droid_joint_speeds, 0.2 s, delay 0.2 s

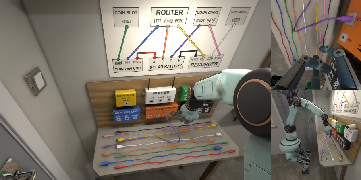R joints 15 18 100 0 40 14, 503 -144 884, 19 -9 -98, 86 -46 21, 29, tips 0 29 102, 17 9 146, -17 9 147. Torso joints 159. Base. Head -8 34. Camera 69 198 1428, 82 -11 -56, -13 -99 0

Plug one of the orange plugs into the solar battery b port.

[0.25, 0.14, -0.12, 0.08, 0.15, 0.41, 0.80, 0.000, 0.000, 0.000, 0.000, 0.000, 0.000, 0.000, 0.000, 0.000, 0.000, 0.000, 0.000, 0.00, 0.00, 0.00]
